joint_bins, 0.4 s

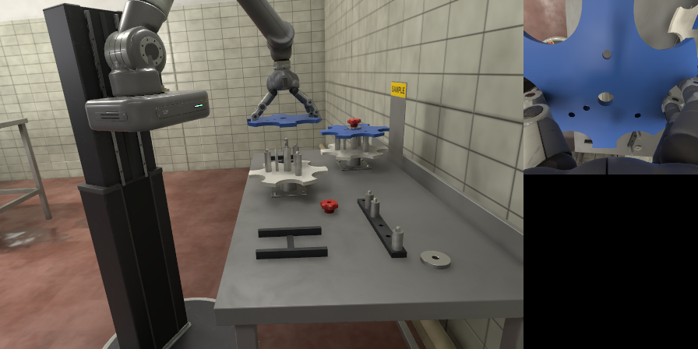R joints -86 29 -27 118 9 43 2, 279 420 228, 1 1 -100, 84 54 1, 152, tips 0 -112 162, 30 111 164, 0 95 173, -30 112 164. Torso joints 883. Base. Camera 775 -623 401, -48 82 -30, 87 48 -7

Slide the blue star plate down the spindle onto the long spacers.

121 113 97 145 131 132 174 255 128 128 128 128 128 128 128 128 128 128 128 128 128 128 128 128
